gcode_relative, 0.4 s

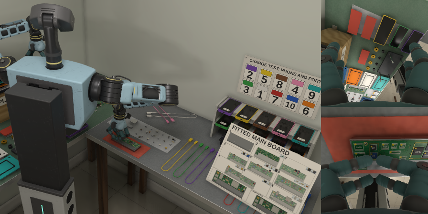R 312 -170 868, -8 3 -100, -35 -94 0, 4, tips 19 -10 109, 19 10 110, -19 10 109, -19 -10 109. L 418 320 1177, 0 0 -100, 0 -100 0, 112, tips 19 66 131, 19 -66 131, -19 -66 131, -19 66 131. Base. Camera -1015 -670 1982, 83 18 -53, 25 -96 7

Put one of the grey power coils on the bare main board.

T1 G91 G1 X15.1 Y-56.4 Z10.5
